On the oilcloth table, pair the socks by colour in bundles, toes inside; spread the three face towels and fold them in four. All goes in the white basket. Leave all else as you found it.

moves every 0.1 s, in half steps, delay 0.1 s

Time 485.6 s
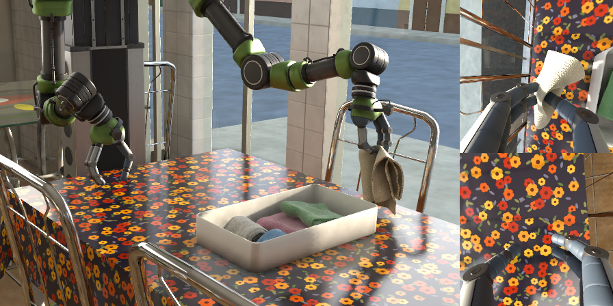C515 R429624659510598485418500443048t500467645i512532646m488532647e376593733 L601605670541591508427538443003t500517644i512496646m488497646e527564732

R498498502
hold
R498500502
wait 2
L498506502504500503500
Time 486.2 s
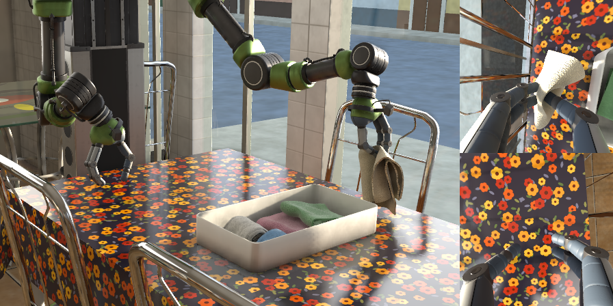C515 R429624659510598486418500443048t500467645i512532646m488532647e376594733 L601606670541591508427538443003t500517644i512496646m488497646e527565732

L498512500507500506500
L498524498512500509500
L499532496518500514500
L495538495518500514500
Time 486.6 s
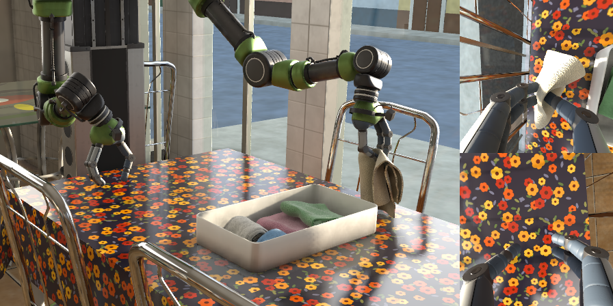C515 R429624659510598486418500443048t500467645i512532646m488532647e376594733 L601609670537592513426538445003t500517644i512496646m488497646e528562730

L489536492514500511500
L480532488509500504500
L475526484506500499500
L469520481505500497500
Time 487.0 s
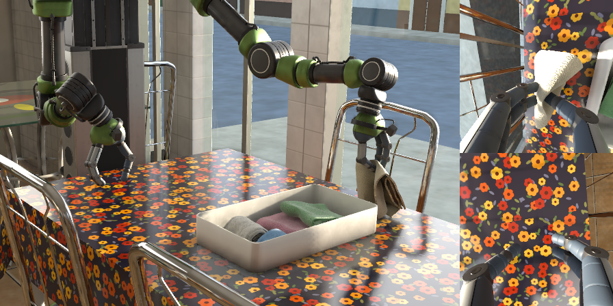C515 R429624659510598486418500443048t500467645i512532646m488532647e376594733 L598616668532592521424538448003t500517644i512496646m488497646e530555725

L465516480503500495500
L464512478503500495500
L464510478503500495500
L464508478503500495500
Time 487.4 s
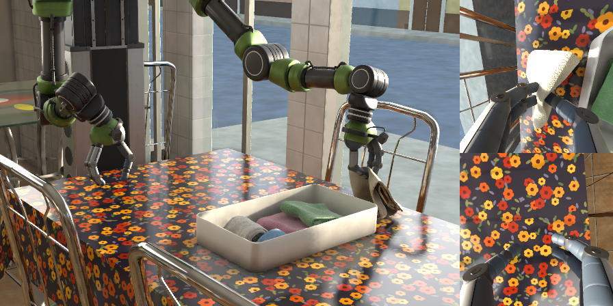C515 R429624659510598486418500443048t500467645i512532646m488532647e376594733 L593618665534591523425541449003t500517644i512496646m488497646e527557724

L462508478503500495500
L462506478503500495500
L464506478503500495500
L464506478503500495500
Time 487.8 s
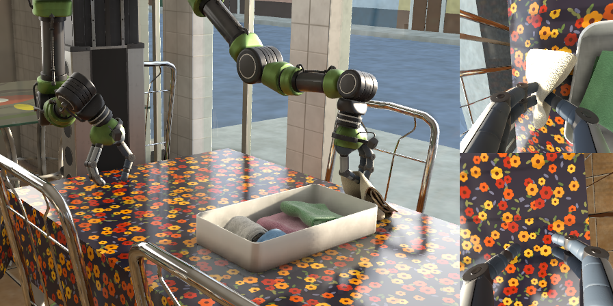C515 R429624659510598486418500443048t500467645i512532646m488532647e376594733 L586620660538589525426545450003t500517644i512496646m488497646e522559721

L464506478
L462504478503500496500
L464502478503500496500
L466502478503500496500
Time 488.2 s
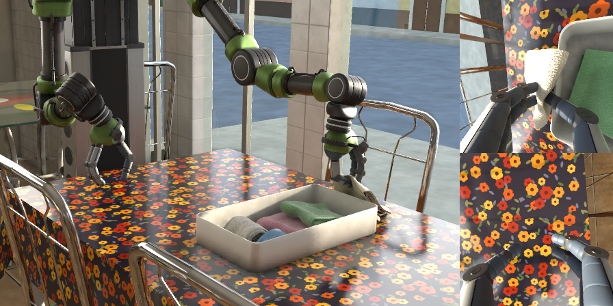C515 R429624659510598486418500443048t500467645i512532646m488532647e376594733 L581621657539588527427548450003t500517644i512496646m488497646e520560719

L467502481501500496500
L473500484501500496500
L480498490
L487498493
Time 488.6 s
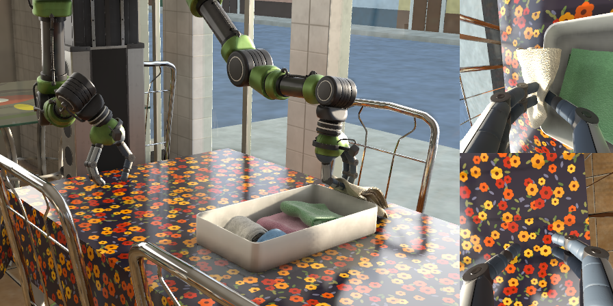C515 R429624659510598486418500443048t500467645i512532646m488532647e376594733 L576621653541587528429550451003t500517644i512496646m488497646e516560718

hold
hold
hold
hold
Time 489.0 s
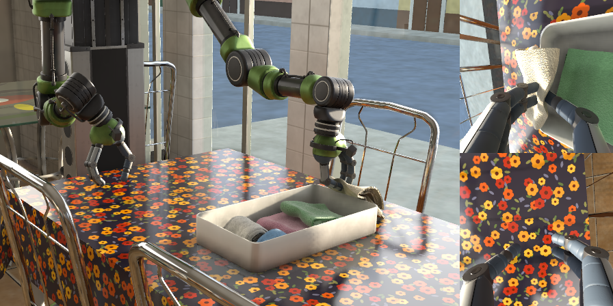C515 R429624659510598486418500443048t500467645i512532646m488532647e376594733 L575621652542587528429550451003t500517644i512496646m488497646e516560717

hold
hold
hold
hold
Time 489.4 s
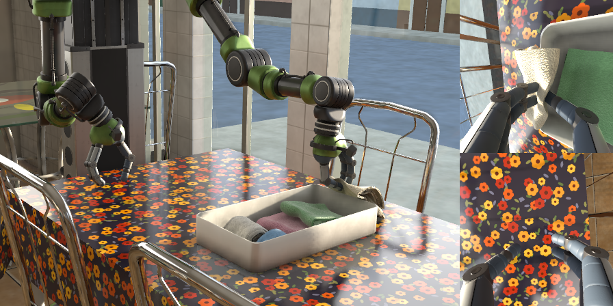C515 R429624659510598486418500443048t500467645i512532646m488532647e376594733 L575621652542587528429550451003t500517644i512496646m488497646e516560717

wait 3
L494500499
L489502496
L480504490
L474504486500500502500
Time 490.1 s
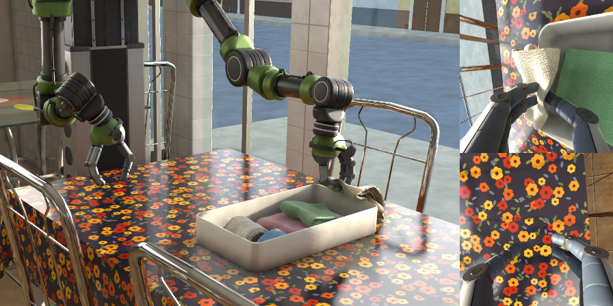C515 R429624659510598486418500443048t500467645i512532646m488532647e376594733 L574622652542587528429550451003t500517644i512496646m488497646e515560717

L471504484
L471504484
L471504484500502502500
L471506484
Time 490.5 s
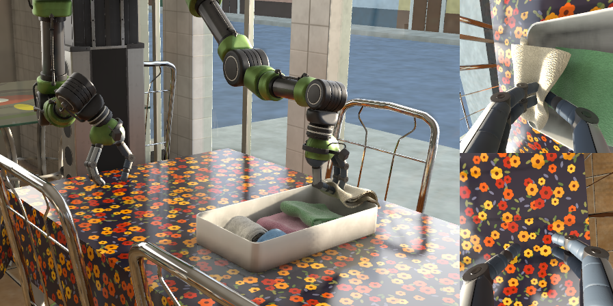C515 R429624659510598486418500443048t500467645i512532646m488532647e376594733 L569623649541587528428549451003t500517644i512496646m488497646e514560715

L476504487
L482502490
L491500496
hold
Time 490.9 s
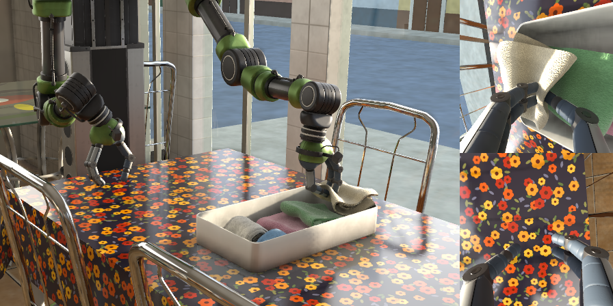C515 R429624659510598486418500443048t500467645i512532646m488532647e376594733 L566624646540587528428549451003t500517644i512496646m488497646e512559714

hold
hold
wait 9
L494500499
L489500496498498502500
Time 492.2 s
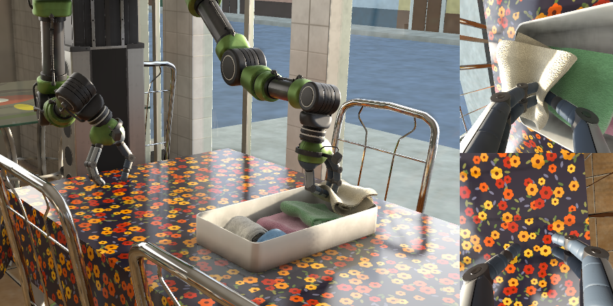C515 R429624659510598486418500443048t500467645i512532646m488532647e376594733 L565624646540587528428549451003t500517644i512496646m488497646e512559714

L482504490497498504500
L476506487497498505500
L475506484495500505500
L473506484494500507500
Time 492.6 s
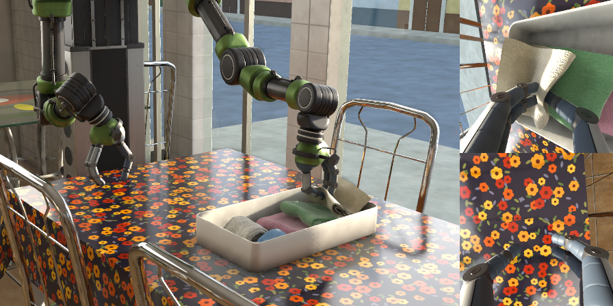C515 R429624659510598486418500443048t500467645i512532646m488532647e376594733 L562625644538588527427547450003t500517644i512496646m488497646e511558713

L473506484492500509500
L473506484491500512500
L474506486491500514500
L474506486488500516500
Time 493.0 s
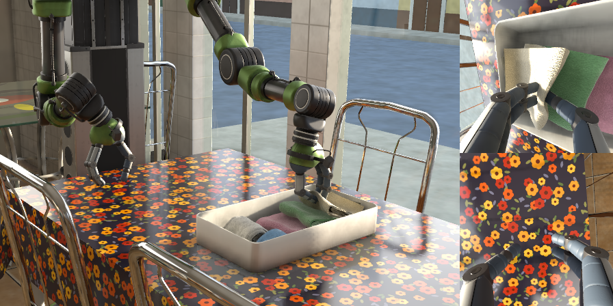C515 R429624659510598486418500443048t500467645i512532646m488532647e376594733 L558627641533592523425540448003t500517644i512496646m488497646e511558712

L474506488488500516500
L476504489488500516500
L481504492491500512500
L487502495494500511500
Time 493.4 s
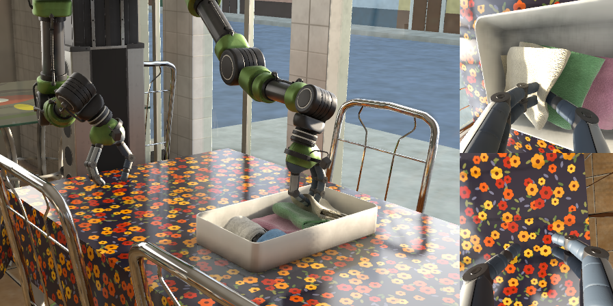C515 R429624659510598486418500443048t500467645i512532646m488532647e376594733 L553628638523596516421529446003t500517644i512497646m488498646e511559713

L490502498
L496500501497500504500
L498498502
hold
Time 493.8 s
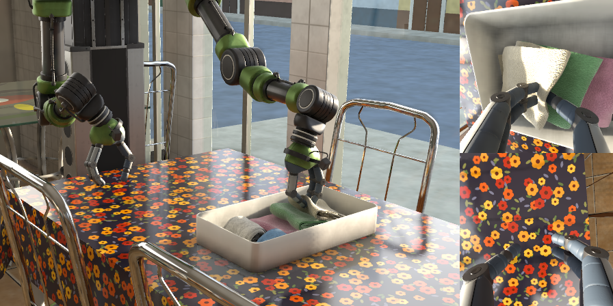C515 R429624659510598486418500443048t500467645i512532646m488532647e376594733 L552629637521597515420525445003t500517644i512497646m488498645e511559713

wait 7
L496498501t500477489i500517490m500517491
Lt500490496i500502497m500501498
L494498499t500512501i500479501m500478502
L494498499t500524501i500465501m500464501
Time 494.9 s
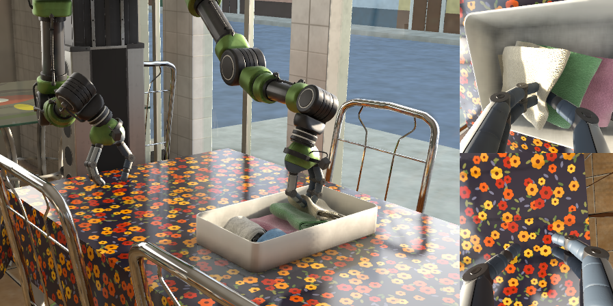C515 R429624659510598486418500443048t500467645i512532646m488532647e376594733 L552628637521597514420525445004t500517644i512496646m488497646e511559713

L494498499t500527501i500466500m500465500
L494498499t500517500m500477499
L494498499t500506500i500490499m500490499
L494496499i500497500m500497500
